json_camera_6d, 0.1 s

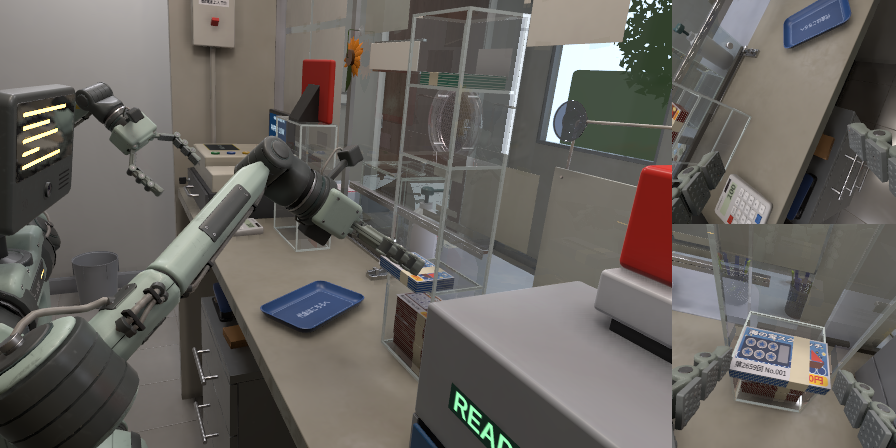R 89 43 742, 73 47 49, 39 29 -87, 100. L -346 -103 1110, 70 69 17, -43 60 -67, 116. Camera 445, 6 -95 -29
{"right": {"position": [0.089, 0.043, 0.742], "rotation": [0.554, -0.832, -0.027, 0.393, 0.290, -0.872], "gripper": 0.100}, "left": {"position": [-0.346, -0.103, 1.110], "rotation": [0.567, -0.395, -0.723, -0.434, 0.602, -0.670], "gripper": 0.116}}

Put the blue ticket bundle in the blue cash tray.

{"right": {"position": [0.089, 0.043, 0.743], "rotation": [0.554, -0.832, -0.027, 0.394, 0.291, -0.872], "gripper": 0.116}, "left": {"position": [-0.346, -0.103, 1.110], "rotation": [0.567, -0.395, -0.723, -0.434, 0.602, -0.670], "gripper": 0.116}}
